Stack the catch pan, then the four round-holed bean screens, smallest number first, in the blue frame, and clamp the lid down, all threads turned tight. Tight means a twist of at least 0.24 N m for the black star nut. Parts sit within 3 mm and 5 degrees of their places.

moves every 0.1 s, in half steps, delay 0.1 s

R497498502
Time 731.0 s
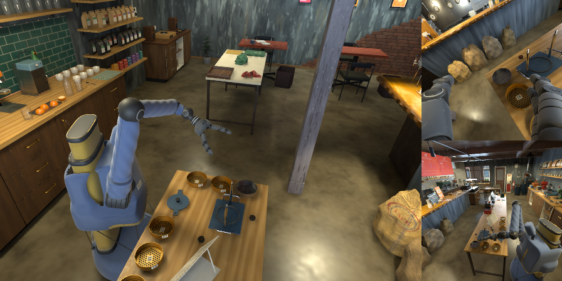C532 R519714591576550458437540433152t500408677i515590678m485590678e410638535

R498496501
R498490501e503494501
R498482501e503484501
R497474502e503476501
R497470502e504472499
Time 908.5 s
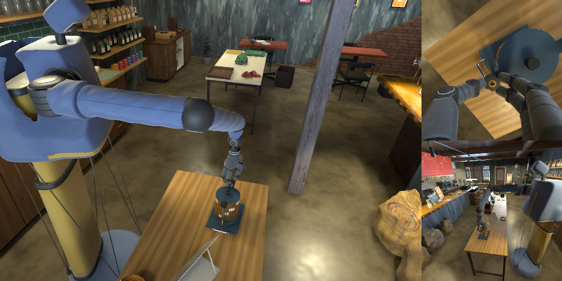C532 R538738530501600500414501450020t500478676i515522677m485518676e489600448

R496496503500600498500
R494496503500596498500e497522494
R494496503500590500500
R494496503500588500500
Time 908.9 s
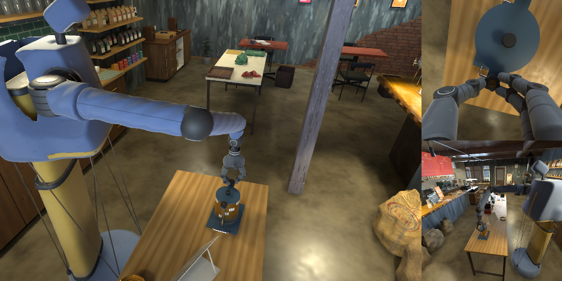C532 R538738530502600500401502511020t500477676i515522677m485518676e489604446

R494496503502592500500e496536490
R494496503502596498500
R494496503500600498500
R492496503500600500500e495536495
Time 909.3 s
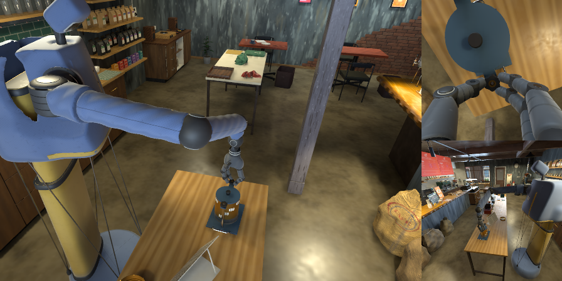C532 R538738530502600500431501572020t500477676i515522677m485518676e488610443

R493496505502600500500e495532495
R495496505502600500500e495534497
R495494505502600500500
R495494507500600498500
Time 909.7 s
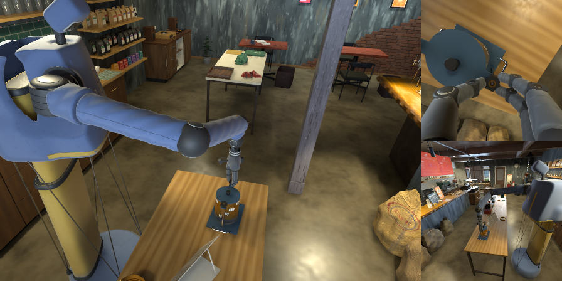C532 R538738529501600500498500600020t500477676i515522677m485518676e486617441

R495496507500602498500
R495496507502600500500e496528501
R495494507502600500500
R497494507502600498500
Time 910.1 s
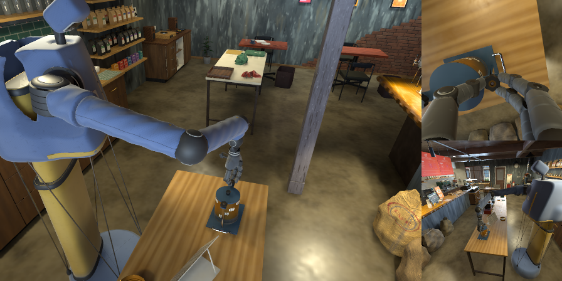C532 R538738529501600500574499568020t500478676i515522677m485518676e485625440

R497494507502600498500
R497494507502600500500e497526505
R499496506502578500500
R499494506500538498500
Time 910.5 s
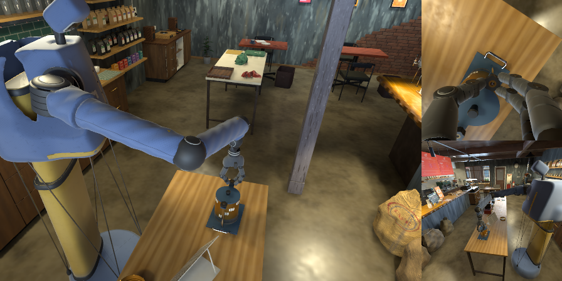C532 R538738529501600500599499510020t500478676i515522677m485518676e483630439

R499494506500510498500
hold
hold
R499492506t500508497i500494498m500497499e505490507
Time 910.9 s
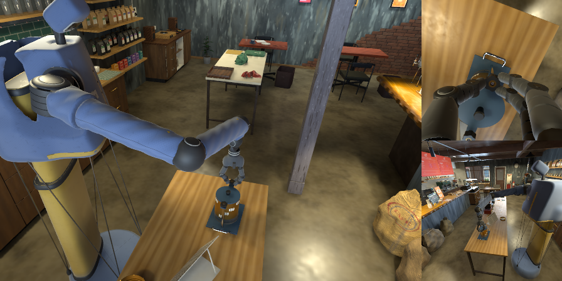C532 R538738529502600500600498500020t500478676i515522677m485518676e483631439

Rt500499500i500499500m500499500e507480507
R499490506500496500500t500498500i500501500m500501500e507476507
R499492506500488500500t500498500i500503500m500503500e507476507
R499494506500456500500t500497500i500504500m500504500e507474507
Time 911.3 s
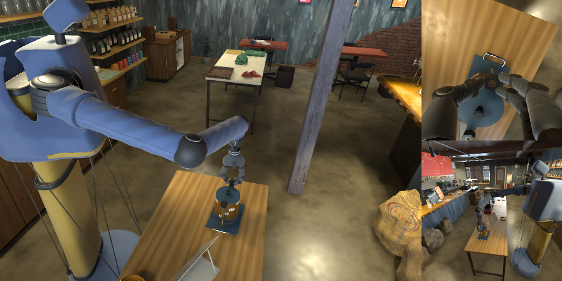C532 R538738529502600500600498502024t500475676i515523678m485520677e484627440

R497494505500420500500
R496494503500402500500m500502500
R498496500498400500500
R498498500498402500500t500499500m500503500e508472511
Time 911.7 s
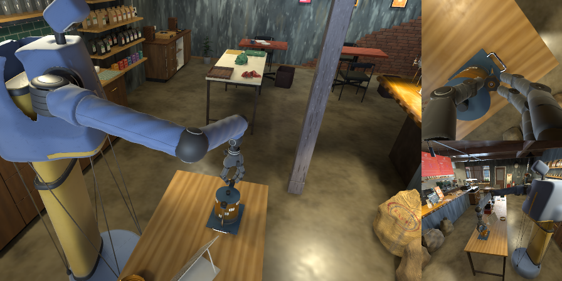C532 R538737530502600500577499564030t500472676i515527678m485524677e486621441

R498498502498402500500m500502500
R500496502498402500500
R496498503500402502500i500501500m500502500e506476509
R496496501500402502500t500499500m500502501
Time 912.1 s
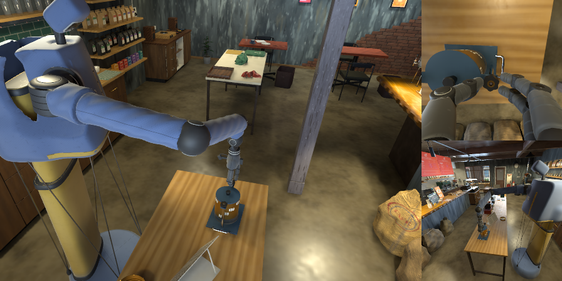C532 R538737530502600500515500599032t500471676i515527678m485526677e487614442

R498496502498400500500e506470513
R498496502498398500500
R498496502498398500500e507468517
R498496500498398500500
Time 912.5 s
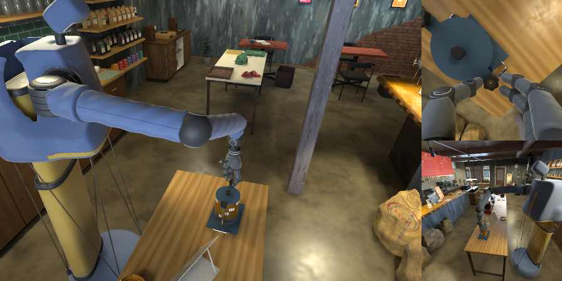C532 R538737530501600500451501587034t500471676i515527678m485527678e488609444

R496496501500404500500
R496496503500410502500
R498498502498410500500
R498498502498404500500
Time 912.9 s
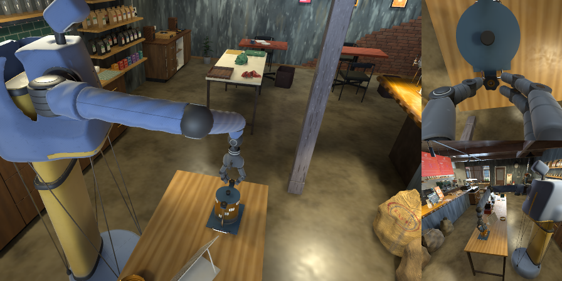C532 R538737530501600500406501534034t500470676i515528678m485527678e489602446

R496496501498422500500
R498496502500460500500m500501500
hold
hold
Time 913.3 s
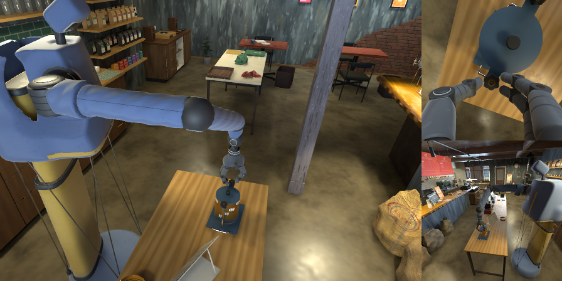C532 R538737530502600499401502490034t500470676i515528678m485528678e490597449

hold
R498498502t500508500i500492500m500491500
R500500502500502500500t500502500i500499500m500498500
Rt500509497i500493498m500493498
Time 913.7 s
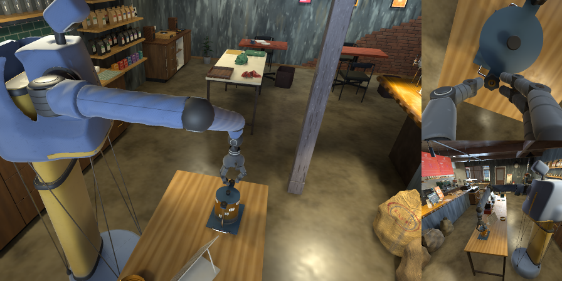C532 R538737530502600499401502490028t500474676i515524678m485525678e490597449

R500498502500506500500t500499500i500499500m500495500
R498496502500518500500i500501500m500496500
R498496500500530498500t500499501i500500501m500501501
R498496500500540498500t500508498i500493498m500496498
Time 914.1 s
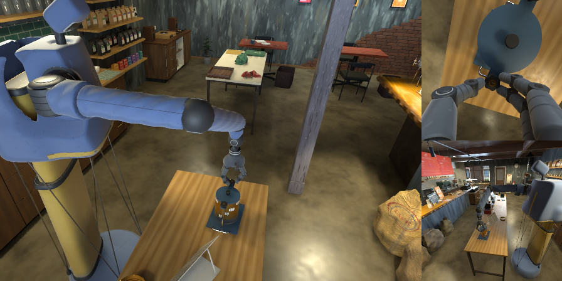C532 R538737530502600500400502503026t500474676i515525678m485521678e489599448

R498498500500548500500t500517494i500486496m500489496
R498498502500552500500t500520492i500484494m500486494
R496498503500552500500e497518496
R496498503500552498500t500520492i500483494m500487495
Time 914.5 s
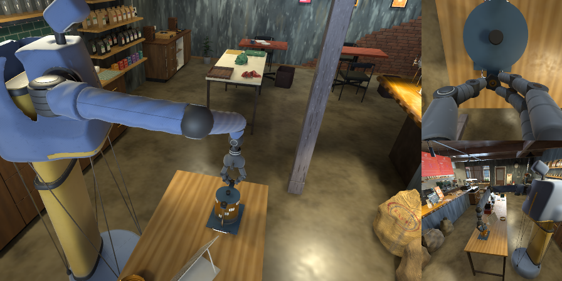C532 R539738530501600499406502535019t500478675i515522677m485518676e489603447

R496496503500552498500t500518493i500485495m500489497
R496496503500550500500t500515495i500487496m500491498
R496496503502550500500t500518493i500485495m500490497
R496498503502552498500t500520492i500484495m500488496
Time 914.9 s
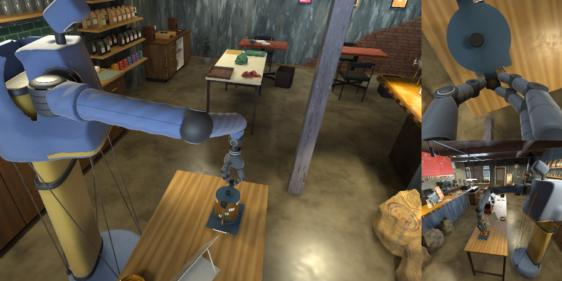C532 R539738530501600499426501567019t500478676i515522677m485517677e489606446

R496498503500552498500i500484494
R497498505500552500500e498518500
R497498505500552500500
R497498505500552500500
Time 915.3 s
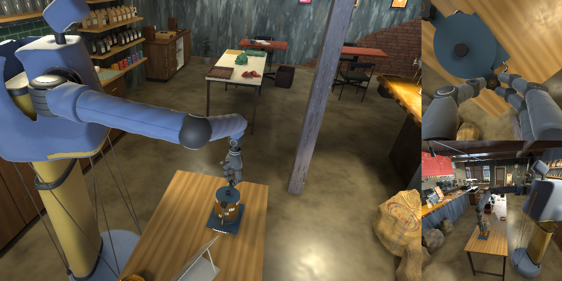C532 R539738529502600500457501590019t500478676i515521677m485517677e488610444

R497498505500552500500
R497496505500550498500
R497498507502550498500
R497498507502552500500e498518498
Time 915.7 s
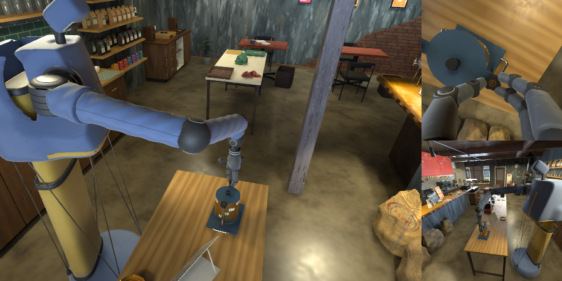C532 R538738529502600499499501600019t500478676i515521677m485517677e487615442

R497496507500552500500
R499496506500552500500e501508506
R499498506502552498500e506490509
R499496506502552498500
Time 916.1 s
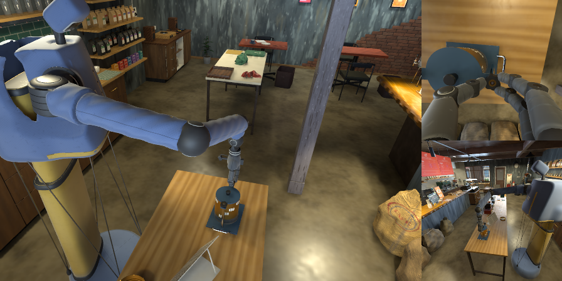C532 R538738529501600499533500594018t500478676i515521677m485517677e487617442

R499496506500550498500
R499498508502550500500e498514500
R499498508502552500500e501500504
R499496508502552498500e506488511
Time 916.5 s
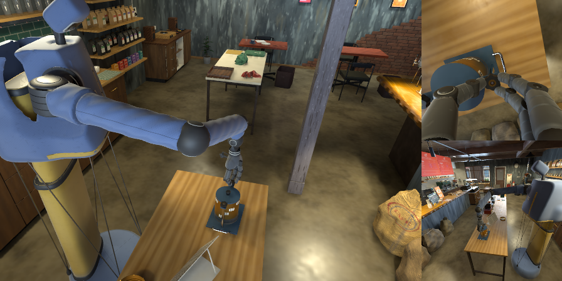C532 R538738529501600499566500575019t500477676i515521677m485517677e487616442

R499496508500552498500e504496510
R501496508502552498500e501512504
R501496508502552500500
R501496508502550498500
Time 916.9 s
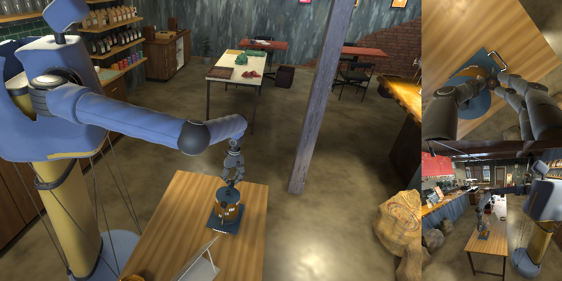C532 R538738529501600499590499544019t500477676i515521677m485516677e487615443

R501498508502550498500
R501496508502552498500
R501496508502548498500
R503498508500530498500e501508506
